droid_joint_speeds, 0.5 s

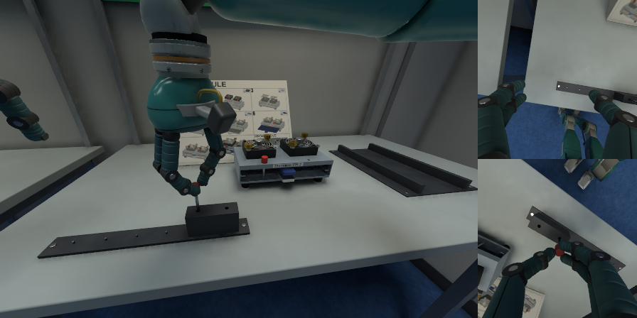R joints 91 21 -67 95 -105 93 134, 409 81 113, 9 5 -99, -71 70 -3, 5, tips 0 -11 145, 12 10 146, -12 12 147. L joints 64 101 -45 137 -93 79 -15, 372 335 196, 28 7 -96, 30 -96 1, 98, tips 0 58 146, 12 -57 147, -12 -57 146. Torso joints 468. Base. Head 3 25. Camera 199 4 250, 91 4 -42, 4 -100 0

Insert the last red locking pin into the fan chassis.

[-0.03, 0.43, 0.13, 0.28, -0.09, -0.04, 0.00, 1.00, 0.000, 0.002, -0.001, 0.000, -0.002, 0.000, 0.000, -0.003, 0.000, 0.00, 0.00, 0.00, 0.00, 0.00, 0.00, 0.00, 0.21, 0.000, 0.000, 0.000, 0.000, 0.000, 0.000, 0.000, 0.000, 0.000, 0.000, 0.000, 0.000, 0.000, 0.00, 0.00]
